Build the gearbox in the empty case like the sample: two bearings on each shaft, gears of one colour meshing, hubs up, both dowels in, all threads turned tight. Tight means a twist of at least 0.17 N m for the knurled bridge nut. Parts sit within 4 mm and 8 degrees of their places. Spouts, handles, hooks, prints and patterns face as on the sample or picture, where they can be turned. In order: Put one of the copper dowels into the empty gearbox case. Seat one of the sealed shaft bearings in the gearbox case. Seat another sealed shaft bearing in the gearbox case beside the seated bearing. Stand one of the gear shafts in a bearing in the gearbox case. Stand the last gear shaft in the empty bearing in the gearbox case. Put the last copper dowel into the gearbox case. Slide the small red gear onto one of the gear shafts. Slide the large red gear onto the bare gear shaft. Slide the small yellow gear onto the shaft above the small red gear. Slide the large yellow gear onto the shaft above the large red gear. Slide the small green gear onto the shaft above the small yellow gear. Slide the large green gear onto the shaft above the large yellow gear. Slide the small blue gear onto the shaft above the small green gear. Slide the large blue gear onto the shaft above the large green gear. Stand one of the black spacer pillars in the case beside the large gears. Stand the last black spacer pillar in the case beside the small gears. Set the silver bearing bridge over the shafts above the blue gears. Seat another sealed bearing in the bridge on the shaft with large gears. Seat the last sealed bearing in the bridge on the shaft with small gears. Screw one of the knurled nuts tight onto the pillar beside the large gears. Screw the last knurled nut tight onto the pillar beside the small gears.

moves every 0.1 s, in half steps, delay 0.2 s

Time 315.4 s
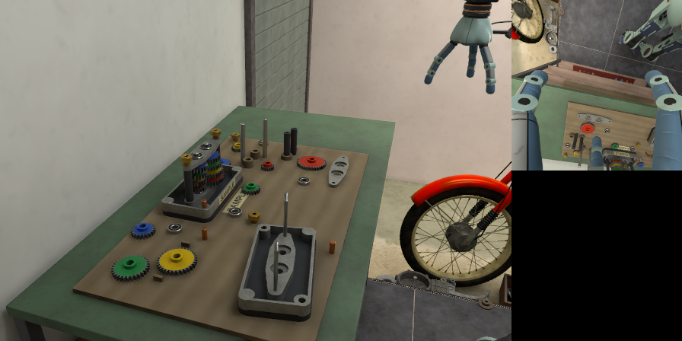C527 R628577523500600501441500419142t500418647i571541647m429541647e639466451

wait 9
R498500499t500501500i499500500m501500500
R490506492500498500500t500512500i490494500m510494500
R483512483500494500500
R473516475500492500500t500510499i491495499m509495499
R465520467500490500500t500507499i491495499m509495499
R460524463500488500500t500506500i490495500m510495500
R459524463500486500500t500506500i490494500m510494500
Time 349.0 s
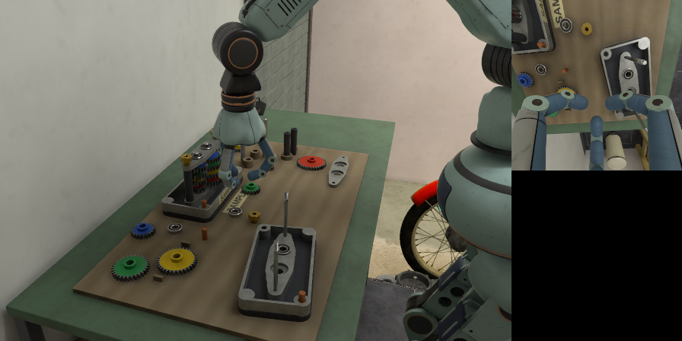C527 R492602439499600504557504418029t500477633i519511632m480511633e560488454

R479520511498530499500t500497500i503502500
R477520510498534499500
R475522516500536500500
R472522517500536500500
R473524515499538502500
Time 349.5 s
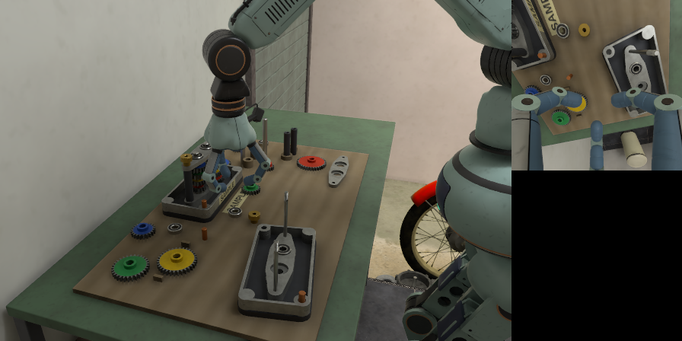C527 R486607443501600503533502405044t500470632i526515632m474515633e555494455

R475524514499538502500
R475522514500536500500
R473522515500538500500
R473522515499538502500
R473522515499536502500
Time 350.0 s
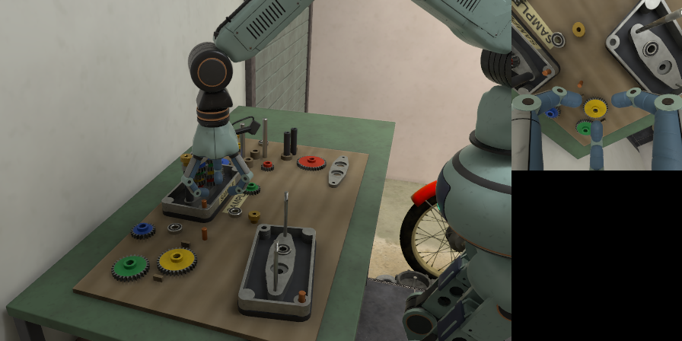C527 R478613447501600502497502400044t500470632i526515632m474515633e549502457

R475522516499536502500
R475524514500536500500
R473522513500536500500
R473522515499538502500
R473522515499538502500
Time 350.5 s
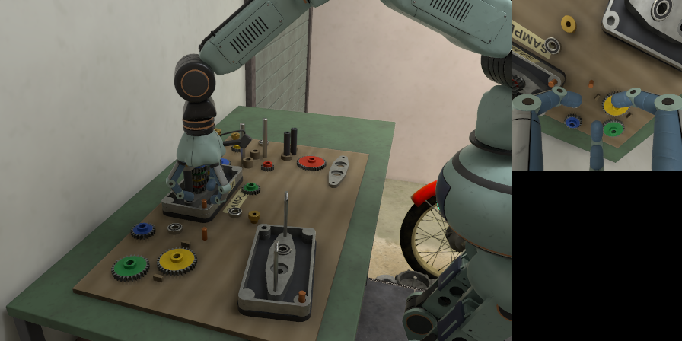C527 R472619451502600501466501406044t500470632i526515632m474515633e544511459

R473522513499536502500
R473524513499536502500
R475524516500536500500
R475524516500536500500
R473522515499536502500
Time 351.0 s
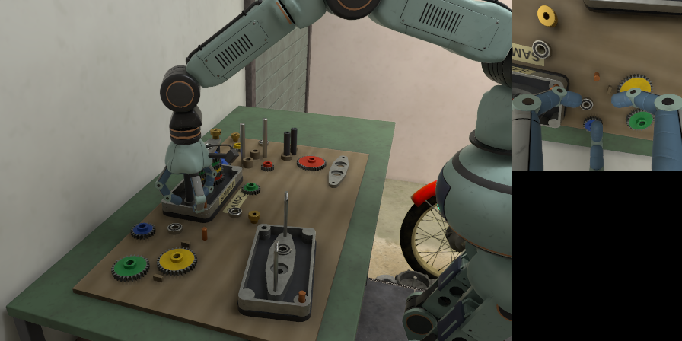C527 R464625455501600500435500424044t500470632i526515632m474515633e539522461

R473522515499538502500
R473522515501538503500
R475522514502536501500
R475522514500534500500
R479518511499530502500
